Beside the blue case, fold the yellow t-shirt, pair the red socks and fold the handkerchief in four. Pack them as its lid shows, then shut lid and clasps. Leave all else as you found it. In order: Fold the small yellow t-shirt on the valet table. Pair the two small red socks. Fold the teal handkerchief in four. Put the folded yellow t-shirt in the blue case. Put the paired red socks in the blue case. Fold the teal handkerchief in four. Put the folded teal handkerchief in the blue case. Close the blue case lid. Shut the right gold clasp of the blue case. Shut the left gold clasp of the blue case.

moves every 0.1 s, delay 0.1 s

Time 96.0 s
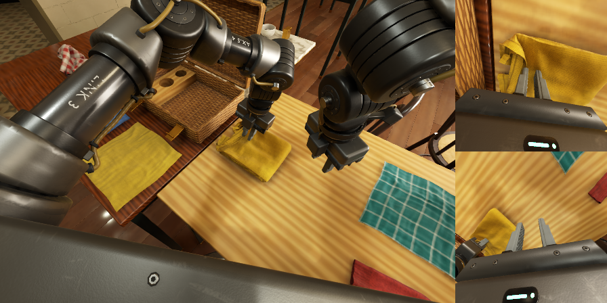C555 R556598314519598507533500405030e593497303 L517632363487599504576513437014e477534338 E510555

R508498498500506500500 L492501506
R507499498500505500500 L492502506501500501500
R506500499500505500500 L492501506501500501500
R505500499500505500500 L492501506501500502500
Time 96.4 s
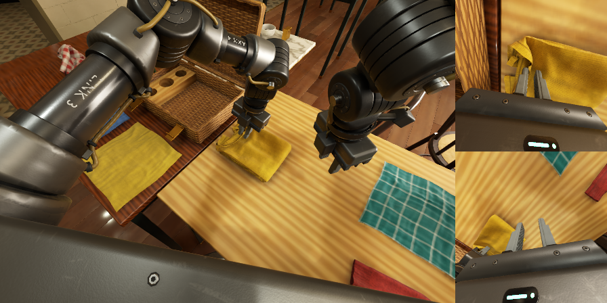C555 R559597313520598505525500403030e596496301 L514633365486599506576515437014e475534338 E510555

R505500499500504500500 L492501506
R504500499500503499500 L493501506501500501500
R503500499500503499500 L493501506501500501500
R501499500500502500500 L493501506
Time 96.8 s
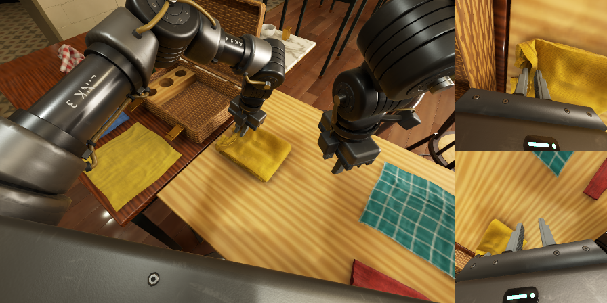C555 R561597313520598504519500402030e598496300 L511633368484598507576517437014e474534339 E510555

L492501506
R500500500 L493501506
L493501505
L493501506
